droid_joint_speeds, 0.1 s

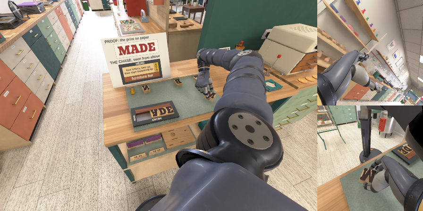R joints 95 82 -122 49 117 -115 -120, 229 -656 63, -54 -10 -84, -11 99 -5, 29, tips 15 16 124, 16 77 125, 6 44 63, -10 42 56, -22 42 50. L joints 8 29 -10 138 -33 -50 127, 532 252 321, 90 -41 13, -35 -88 -33, 96, tips 15 12 123, 21 -106 124, 4 -106 125, -13 -107 122, -28 -104 102. Torso joints 690. Base. Head -49 47. Camera 103 -60 541, 45 -52 -73, -76 -65 0

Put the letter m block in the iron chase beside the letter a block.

[0.14, 0.37, 0.32, 0.59, 0.55, 0.46, 1.65, 0.85, 0.000, 0.000, 0.000, 0.000, 0.000, 0.000, 0.000, 0.000, 0.000, 0.000, 0.000, 0.000, 0.000, 0.000, 0.000, 0.00, 0.01, 0.01, -0.02, 0.01, 0.01, 0.01, 0.00, 0.000, 0.000, 0.000, 0.000, 0.000, 0.000, 0.000, 0.000, 0.000, 0.000, 0.000, 0.000, 0.000, 0.000, 0.000, -0.001, 0.000, 0.000, 0.00, 0.00, 0.00]
